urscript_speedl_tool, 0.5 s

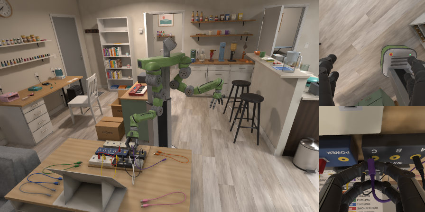R -259 912 1130, -11 74 -67, 99 -1 -17, 8, tips 18 -12 147, 18 11 147, -18 5 140, -18 -6 140. L 566 795 1653, 0 100 0, -79 0 -61, 126, tips 18 74 147, 18 -74 147, -18 -74 147, -18 74 147. Base. Camera 1775, -2 43 90, 100 4 0

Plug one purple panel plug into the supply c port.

speedl(in_tool([-0.015, 0.009, 0.011, -0.09, -0.04, 0.09]), a=5) # right
rq_move(255) # right
set_thumb([0.000, 0.000, 0.000]) # right
set_index([0.000, 0.000, 0.000]) # right
set_middle([0.000, 0.000, 0.000]) # right
set_ring([0.000, 0.000, 0.000]) # right
speedl(in_tool([0.000, 0.000, 0.000, 0.00, 0.00, 0.00]), a=5) # left
rq_move(0) # left
set_thumb([0.000, 0.000, 0.000]) # left
set_index([0.000, 0.000, 0.000]) # left
set_middle([0.000, 0.000, 0.000]) # left
set_ring([0.000, 0.000, 0.000]) # left
set_base([0.000, 0.000, 0.000])
